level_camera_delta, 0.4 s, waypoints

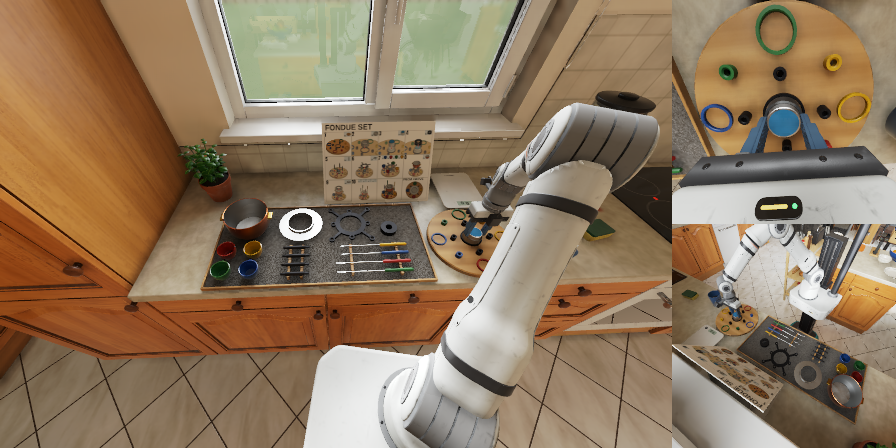R 467 630 521, 0 100 0, 100 0 5, 46. Base. Camera 687, 0 75 66, 100 0 0

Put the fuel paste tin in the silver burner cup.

R500501500500500500514 B500500500
